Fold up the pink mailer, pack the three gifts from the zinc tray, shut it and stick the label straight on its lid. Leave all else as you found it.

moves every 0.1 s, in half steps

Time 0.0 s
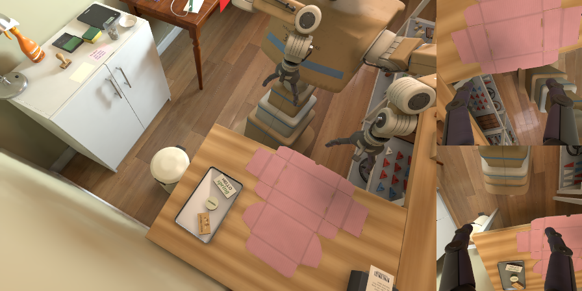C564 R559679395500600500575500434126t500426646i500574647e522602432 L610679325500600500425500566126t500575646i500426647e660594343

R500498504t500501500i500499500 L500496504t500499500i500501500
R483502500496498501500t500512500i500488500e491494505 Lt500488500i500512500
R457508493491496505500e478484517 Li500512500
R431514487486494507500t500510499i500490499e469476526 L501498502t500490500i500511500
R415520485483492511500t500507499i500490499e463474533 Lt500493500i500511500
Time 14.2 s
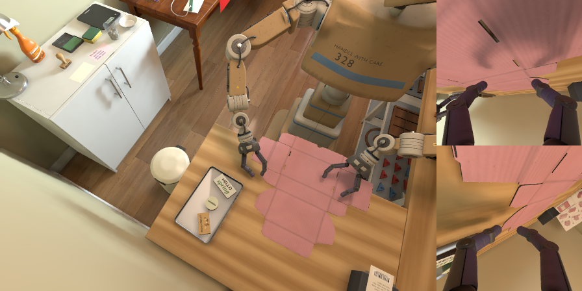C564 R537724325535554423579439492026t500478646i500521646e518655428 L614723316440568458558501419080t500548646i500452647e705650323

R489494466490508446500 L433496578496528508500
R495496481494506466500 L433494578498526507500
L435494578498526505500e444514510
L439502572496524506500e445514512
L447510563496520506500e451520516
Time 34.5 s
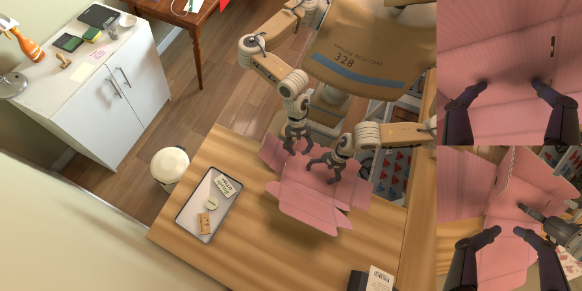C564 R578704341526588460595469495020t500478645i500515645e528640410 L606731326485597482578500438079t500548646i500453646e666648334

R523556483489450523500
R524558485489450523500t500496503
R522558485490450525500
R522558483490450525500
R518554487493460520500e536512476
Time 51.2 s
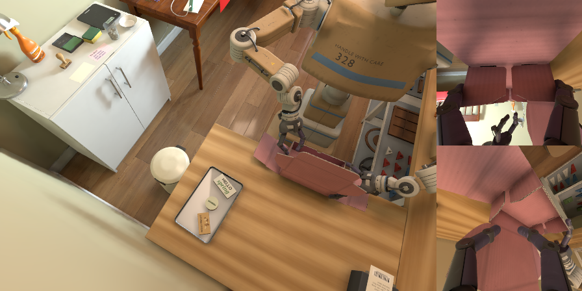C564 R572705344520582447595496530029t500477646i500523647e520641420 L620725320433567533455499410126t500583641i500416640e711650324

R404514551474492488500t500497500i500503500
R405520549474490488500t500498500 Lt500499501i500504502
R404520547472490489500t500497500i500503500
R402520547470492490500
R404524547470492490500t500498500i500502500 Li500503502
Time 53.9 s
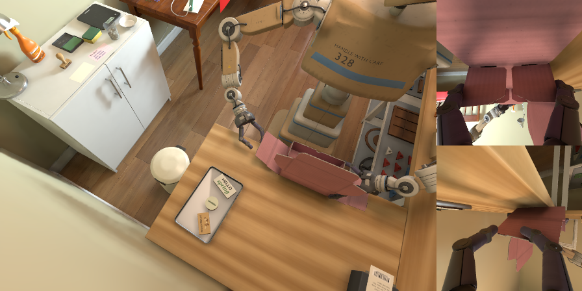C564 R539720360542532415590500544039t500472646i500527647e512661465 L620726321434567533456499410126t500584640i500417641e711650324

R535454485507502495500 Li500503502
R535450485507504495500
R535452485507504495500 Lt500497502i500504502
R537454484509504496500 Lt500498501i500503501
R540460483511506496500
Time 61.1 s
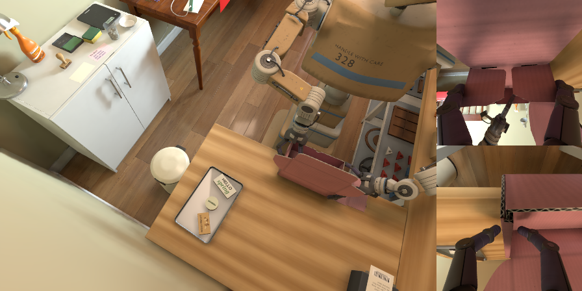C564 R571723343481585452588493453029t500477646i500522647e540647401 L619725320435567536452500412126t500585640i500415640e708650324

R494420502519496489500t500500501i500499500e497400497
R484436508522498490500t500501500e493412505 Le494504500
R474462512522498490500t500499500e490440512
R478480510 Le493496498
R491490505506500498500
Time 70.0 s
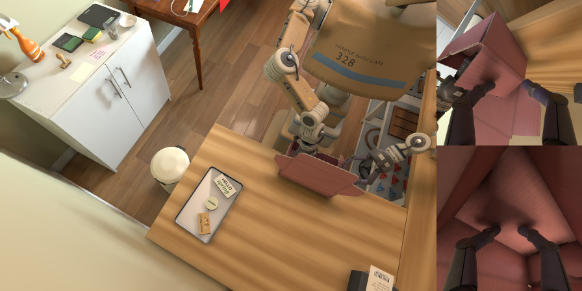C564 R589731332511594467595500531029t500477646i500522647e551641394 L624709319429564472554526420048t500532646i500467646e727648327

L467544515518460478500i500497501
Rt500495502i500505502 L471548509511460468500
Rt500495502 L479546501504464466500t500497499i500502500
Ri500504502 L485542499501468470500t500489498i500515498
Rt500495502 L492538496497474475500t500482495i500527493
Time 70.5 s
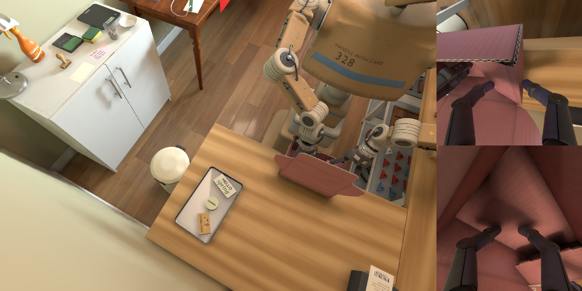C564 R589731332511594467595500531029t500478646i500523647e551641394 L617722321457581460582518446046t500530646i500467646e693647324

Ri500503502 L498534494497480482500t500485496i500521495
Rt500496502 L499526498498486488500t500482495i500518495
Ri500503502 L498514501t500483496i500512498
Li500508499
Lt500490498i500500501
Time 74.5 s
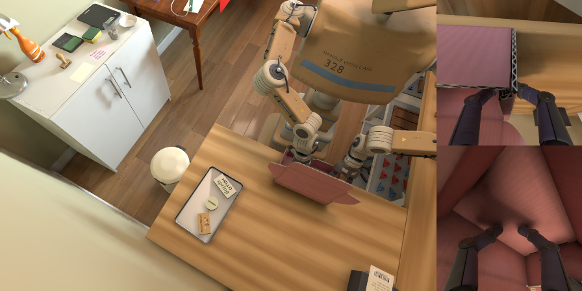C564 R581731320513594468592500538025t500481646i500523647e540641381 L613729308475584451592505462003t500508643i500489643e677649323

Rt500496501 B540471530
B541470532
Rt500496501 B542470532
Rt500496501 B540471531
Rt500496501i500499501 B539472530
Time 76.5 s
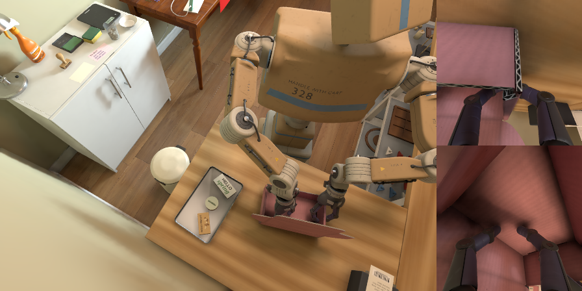C564 R564730284522594473579499561027t500477646i500521647e513640336 L597729279488584447599505486003t500508643i500489643e654649307

R496502495498498501500t500501500 Lt500493497i500508497
R498504501t500501500 Lt500501500i500499500
R499504503500500500500 Lt500503500i500497500
Rt500501500 L499492503t500499499i500501499
L499476503505508502500t500501499i500500499
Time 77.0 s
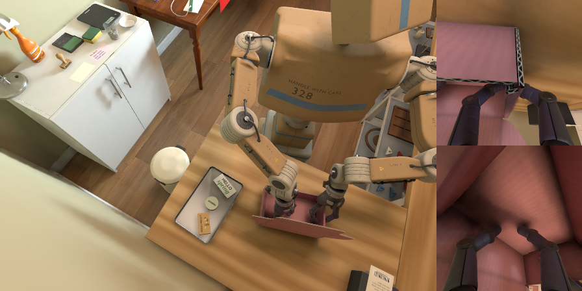C564 R563731283522594473579500562027t500478646i500522647e513640336 L596728279488584447599506487008t500511644i500486643e653649307

L500454504510514503500t500502500i500498500
Ri500499500 L501430502517514500500t500502499e519430493
L502420499522510496500i500499500e505404496
L515434494523506493500t500505501i500499501e510420498
L528462494523502493500t500506502i500497502e516450503
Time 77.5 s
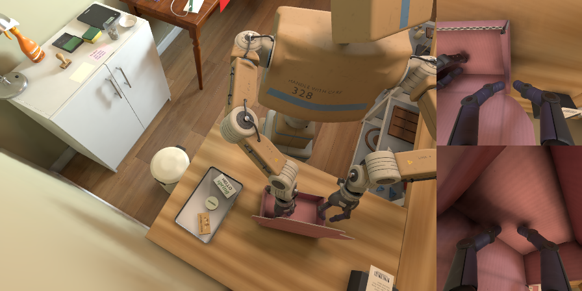C564 R563731283522594473579500562027t500478646i500522647e513640336 L598713279485591462597507479013t500515643i500485643e658632306

L522480496516500496500t500506502i500495502
Lt500504501i500496502
L500496500t500503501i500497502
Li500498501
L501500502
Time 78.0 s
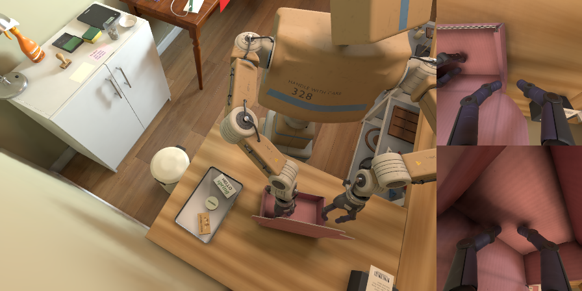C564 R563731283522594473579500562027t500478646i500522647e513641336 L600710278487594468598507479026t500521646i500479647e660628306

Ri500498499 L503508503
L505516502500502500500
Ri500498500 L503518501
Ri500500501 L501516502
Rt500499501 L501516502
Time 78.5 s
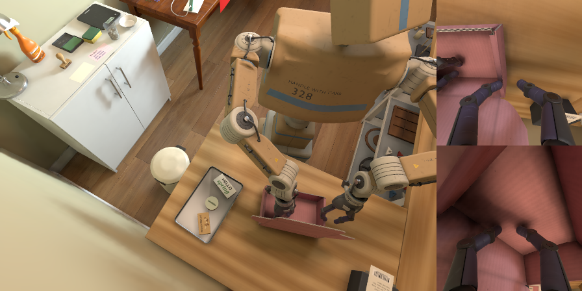C564 R563731283521594473579500562025t500479646i500520646e513641336 L601714278486594468597508478025t500522646i500480645e660631306

L503520501i500498501
Ri500502500 L505520502i500497503
Li500496504
hold
L505516502i500495505
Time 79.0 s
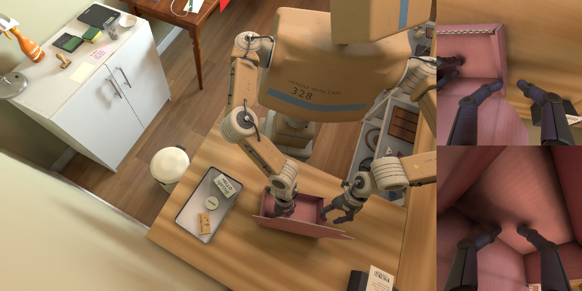C564 R563731283521594472579500562026t500478646i500521646e513641336 L600715278485593468597509478025t500522646i500481644e661632306

hold
Li500494506
Rt500499500
Li500493506
R500500504 Li500492505
R498480511502506499500 L504514500
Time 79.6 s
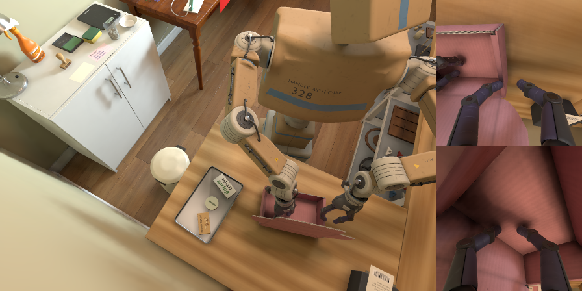C564 R563731283521594473579500562026t500478646i500521646e513641336 L600714278484593468597509478024t500522646i500481646e661632306

R494454519502512499500i500499500 L503510501i500491505
R485432523500516494500t500504499i500494499 L503508501i500491505
R473420525500516487500t500508498i500489497 Li500491505
R458412524499512481500t500502499i500498499e412458529 Li500490504
R447408524496510474500t500499501i500502501e395458546
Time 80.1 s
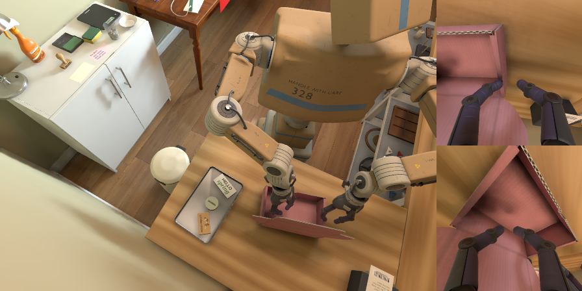C564 R558713288526592469585493552014t500483645i500514645e498632340 L601714278485594468597508478025t500522646i500480647e661631306

R443406524497510469500i500505502e391468558
R442408522499512468500i500502501 Li500490503
R450418515510520469500 Li500489503
R457426505522532468500i500501500
R467440497531540469500
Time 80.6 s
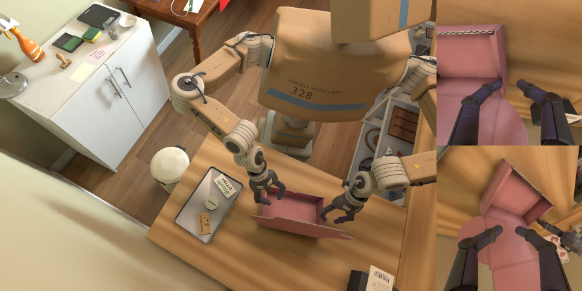C564 R544690292545583467588466534021t500480646i500518646e475625355 L601714278485594468597508478025t500522646i500480647e661631306

R476456492534542472500 Li500489503
R481464490538544475500 Li500489503
R485468489540544476500
R489472487538542477500 Li500488503
R489476487538542477500
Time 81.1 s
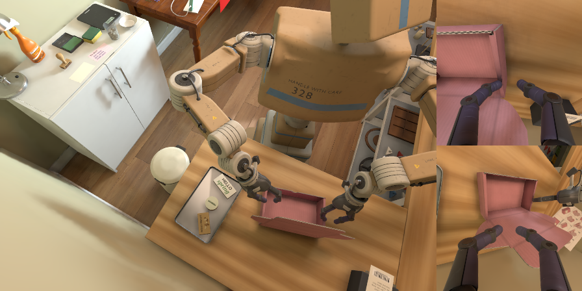C564 R538681289553581476580443482022t500480646i500519646e476624355 L601714278485594468597508478026t500522646i500479647e661631306

R489476487541544478500
R491478488539542479500
R491478486539542479500
R491480486541544478500
R491480488541544478500
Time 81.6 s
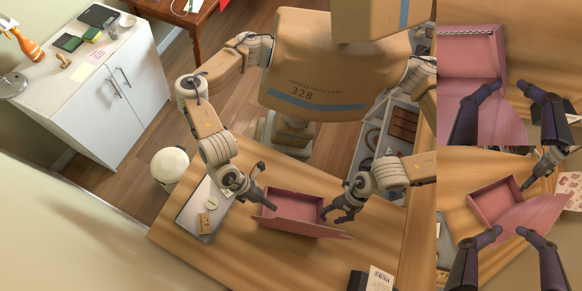C564 R536676286560578483554444437022t500480646i500519646e480624351 L601714278485594468597508478026t500522646i500479646e661631306

R491480488541542478500e523488487 Li500488503
R491480488539540479500e520484490
R491480488539542479500
R491480488540542481500
R491480488540542481500e515494490
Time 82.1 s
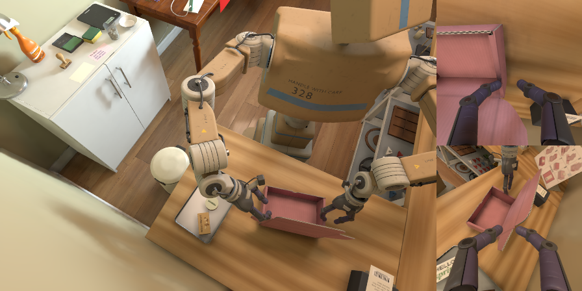C564 R533670281570570485507473404022t500480646i500519646e485622348 L601714278485594468597508478027t500522646i500478646e661631306

R491480488539544479500e504498499
R490482491537540480500e504502494
R494488496523524487500
R500496500507508495500
hold
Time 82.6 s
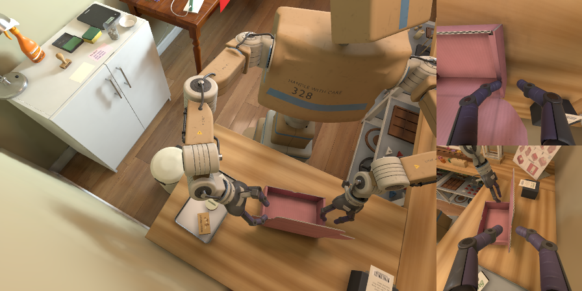C564 R531667279575564483479499402022t500480646i500519646e486622348 L601714278485594468597508478027t500522646i500478646e661631306

hold
Li500489504
hold
hold
R504498505
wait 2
Li500488504
hold
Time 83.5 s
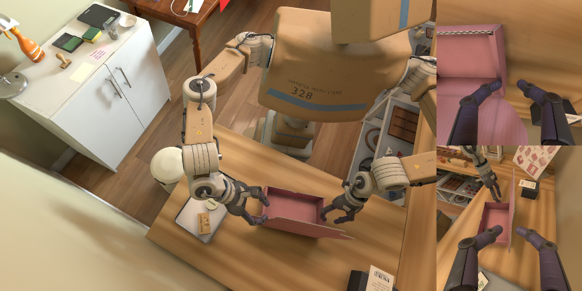C564 R531667279575564482478498402022t500480646i500519646e485622348 L601714278485594468597508478027t500522646i500478646e661631306

R509500501
R523506498
R535508497503500501500
R537508497
R537510497
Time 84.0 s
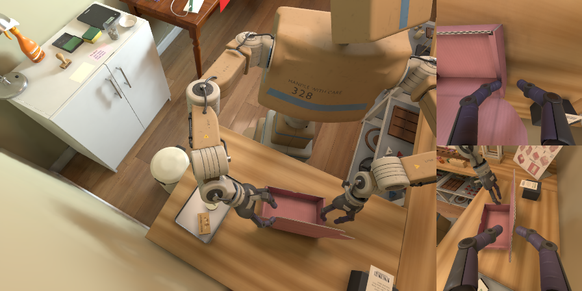C564 R538669278574565483478500402022t500480646i500519646e488624346 L601714278485594468597508478027t500522646i500478646e661631306

R537510495
R529506498t500505500i500496500 Li500488504
R513502501
Rt500505500i500496500
Rt500505500i500496500
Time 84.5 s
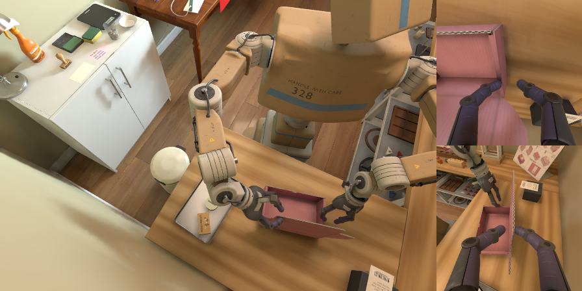C564 R543671277574565483478500402013t500486646i500516646e489626345 L601714278485594468597508478027t500522646i500478646e661631306

Rt500505500i500496500
Rt500505500i500495500
Rt500505500i500495500
Rt500505500i500495500
Rt500504500i500495500 Li500488505
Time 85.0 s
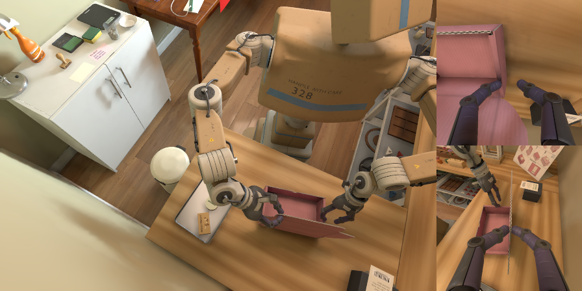C564 R543671277574565483478499402000t500493647i500510647e489626345 L601714278485594468597508478027t500522646i500479647e661631306

Rt500505498i500492497
Rt500516490i500476486
Rt500526482i500462473
Rt500528480i500460469 Li500487503
Ri500460470
Rt500527482
Li500488503
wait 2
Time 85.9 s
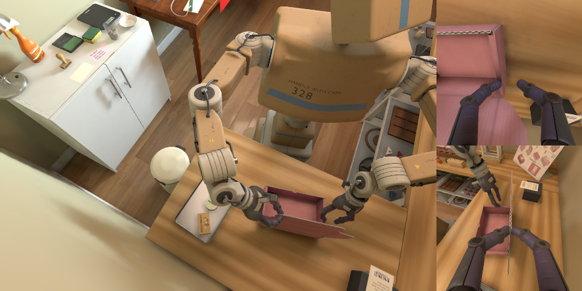C564 R543671277574565483478499402000t500496645i500508646e489626345 L601714278485594468597508478027t500522646i500478647e661631306

R502498506488500502500
R502500506464498507500
R500502511446498510500
R502502516437498509500e418562565
R503506520439496508500
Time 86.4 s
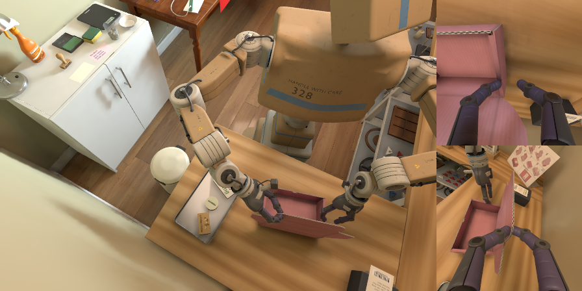C564 R543671277571561465480470407000t500496645i500508646e473637355 L601714278485594468597508478027t500522646i500478647e661631306

R505508526439492508500 Li500489503
R506512528437492509500
R506518528437490509500
R505524526438488512500
R504528522441490514500t500525484i500458469
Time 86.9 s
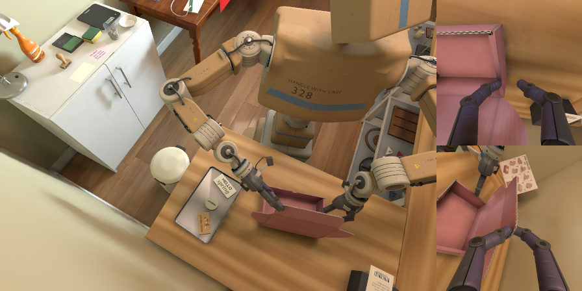C564 R545673284571536439492419442000t500497644i500511647e462651372 L601714278485594468597508478027t500522646i500478647e661631306

R503534518442490515500
R503538514441488518500
R502540510442488522500e504540522
R501540508443490524500e507534514
R501538504441492526500 Li500489503
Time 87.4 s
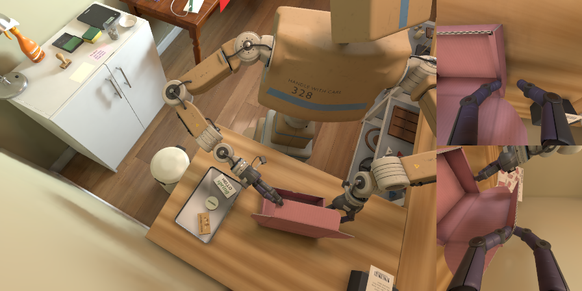C564 R545680287573512433510401493000t500497644i500510646e462663380 L601714278485594468597508478027t500522646i500478647e661631306

R500538500444492527500
R499538496444492527500
R502536495442494528500 Li500491502
R504534492445498529500 Li500492502
R501532487445500531500
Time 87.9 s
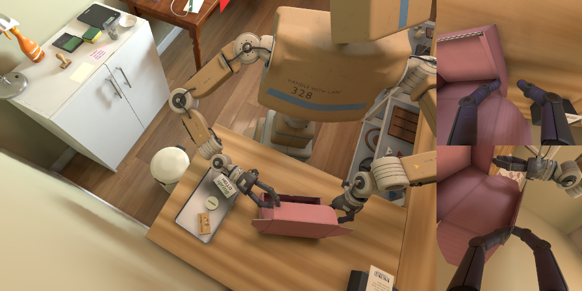C564 R544688286575495435532416543000t500496645i500510646e466671380 L601714278485594468597508478029t500522646i500476647e661631306

R500530483444502532500 Li500493503
R499530481445504531500 Li500494503
R502520489t500514492i500476487
R503504501513500501500t500501499i500499500 Li500495503
R505490513544498486500t500499499i500502500e475472507
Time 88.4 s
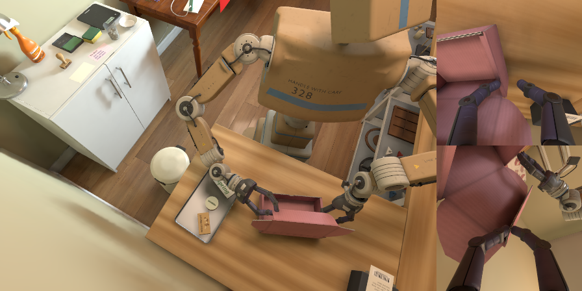C564 R544692283576488436544437564000t500494646i500510646e471675377 L601714278485594468597508478029t500522646i500476647e661631306

R506484517554498480500t500497499i500504500 Li500495503
R507482514556500479500t500488500i500509500 Li500495502
R507480512554500478500t500488501i500509500 Li500496502
R507476512551502477500i500508500
R504472511553502476500i500505499
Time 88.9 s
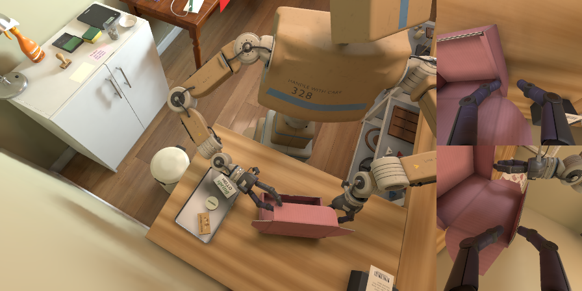C564 R545688286575503434529408528021t500483646i500521647e464668380 L600714278485594468597508479028t500522646i500477647e661631306

R505472507555504477500 L503510503i500497502
R503470503554506478500
R501468502554508478500i500499500
R498470501554508478500i500497500e493462486 Li500497502
R486476503545506483500i500496501
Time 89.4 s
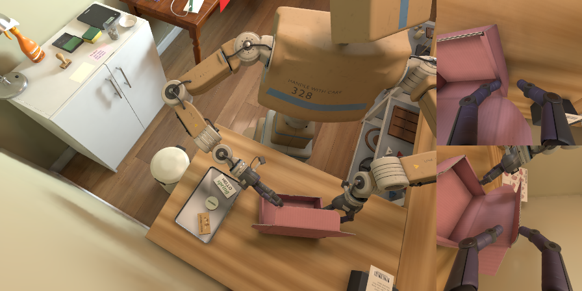C564 R545681287574520436508403478026t500481646i500524646e461659378 L600714278485594468597508479028t500522646i500477647e661631306

R469482508528504489500i500495500 Li500498502
R459488509515502494500i500496500
R457492510509502496500
R467494508506502498500
R487498505 Li500498502
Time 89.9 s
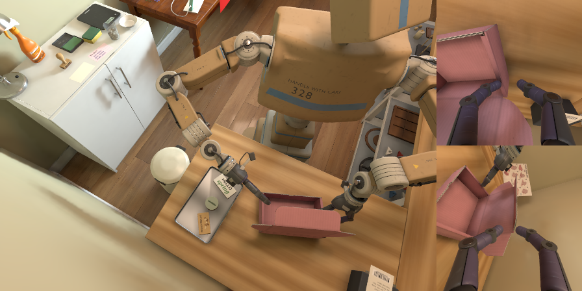C564 R534678289573528438499409458021t500481646i500519646e457654383 L600714278485594468597508478027t500522646i500478647e661631306

R500498500
hold
hold
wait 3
R502496499 Li500498502
hold
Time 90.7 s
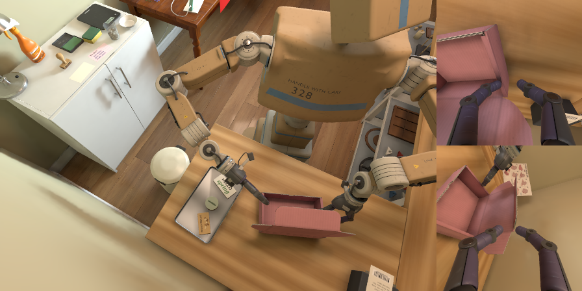C564 R534678289573528438499409458021t500481646i500519646e457654383 L600714278485594468597508478027t500522646i500478647e661631306

hold
hold
R482498513 L505486502499502498500
R459500528499498503500t500493500i500506500 L509464501499508498500
R444506538495490515500t500481500i500518500 L515448494499526503500i500501500
R442516543487480528500t500482500i500518500 L526448488498546505500i500502499
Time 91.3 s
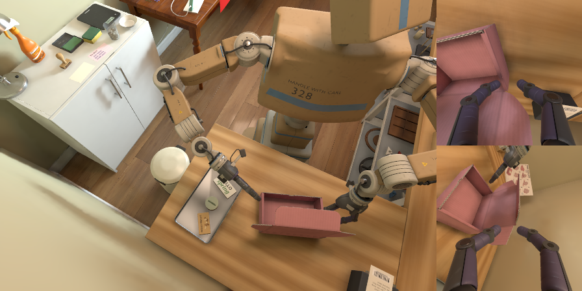C564 R528679292574529439501409458028t500477646i500522646e455651389 L601710278484594469596508474029t500522646i500476648e665627307

R454524537482472537500 L534454483498558507500i500502498
R471528526481468541500i500506500 L533462481499560509500
R477530519481468546500 L531466480497558510500
R482530520479468546500 L527466481497558510500
R482530522479468546500 L525470482496560508500e521486509
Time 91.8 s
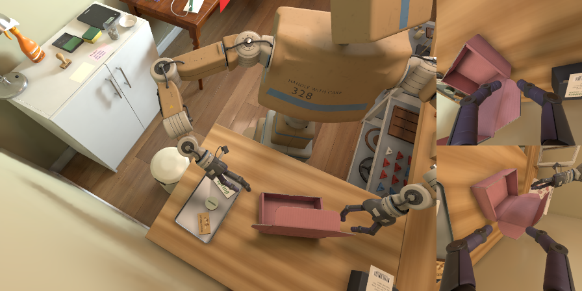C564 R516688301574549453547413483059t500462646i500537647e454646390 L609698272461591483565514425027t500522646i500479646e683625310

R481530522479468546500 L520478480493560505500
R481530522481468546500 L512486476489558504500
R482530522481468546500 L508492476486558503500
R482530522481468546500 L505498474484558502500
R483532523480468544500 L501500474484558502500
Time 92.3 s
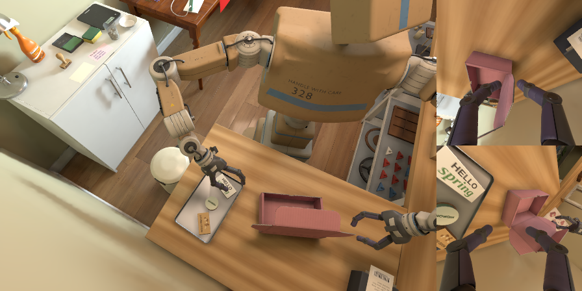C564 R511697306563568462577437514059t500462646i500538647e454642387 L612695267454589497520508402027t500522646i500478646e680622310

R481536524479466546500e502486493 L500502472484558502500
R481542522479468546500 L500500477484552502500
R482550522478468544500 L501498487487534500500
R485558523480470544500
R487556522482472539500
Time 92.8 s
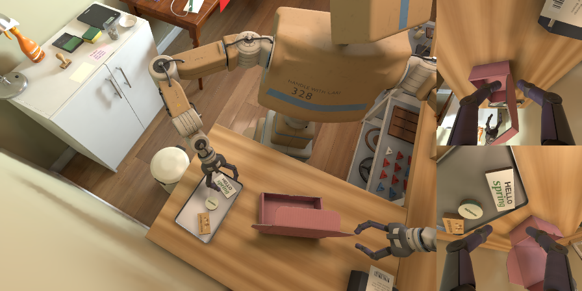C564 R504711312539584462584483551059t500462646i500538647e454641387 L612695261454588506478495403027t500522646i500478646e669620308

R489548517484478532500
R493530511493488520500 L501498502
hold
hold
hold
hold
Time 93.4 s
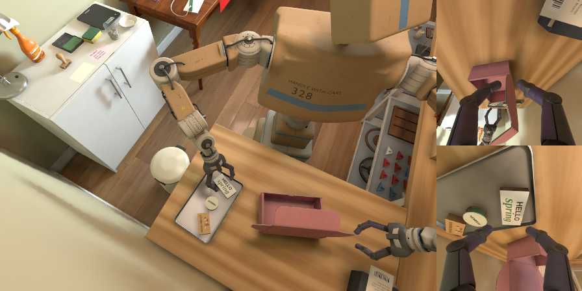C564 R502719314530587460580500560059t500462646i500538647e454643388 L612695260454588506478495403027t500522646i500478646e669621308

hold
L504500505
hold
hold
L503498503
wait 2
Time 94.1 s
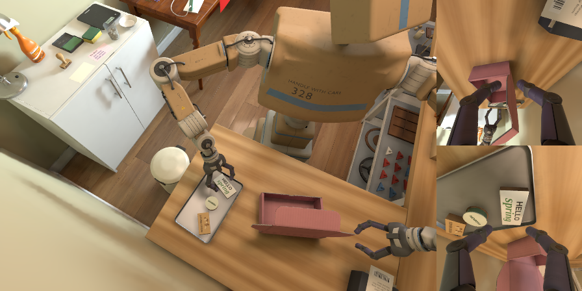C564 R502719314530587460580500560059t500462646i500538647e454643388 L612696261454588506478495403027t500522646i500478646e670621308

R500512504498500501500t500497500i500503500
R500528504
R500534504
R501534504
R501530502
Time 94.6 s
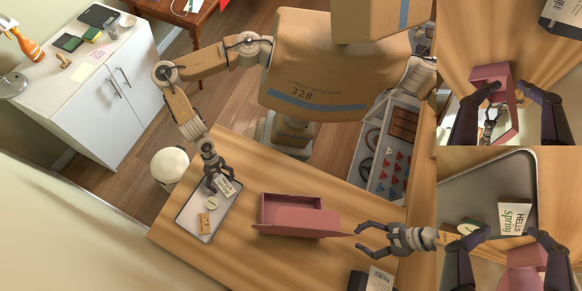C564 R502726315530586460580500560064t500459646i500540647e454646388 L612696261454588506478495402027t500522646i500478646e670621308

R501524502
R501512504
hold
hold
Rt500505500i500495500
hold
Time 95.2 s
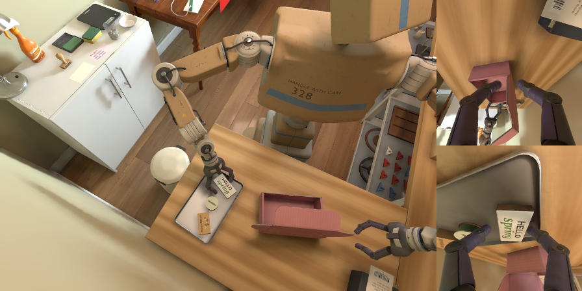C564 R502730315530586460580500560063t500460646i500540647e455648388 L612696261454588506478495403027t500522646i500478646e670621308

Rt500505500i500495500
Ri500496500
Rt500507499i500490499
Rt500503500i500496500
R503498501t500499500i500501500
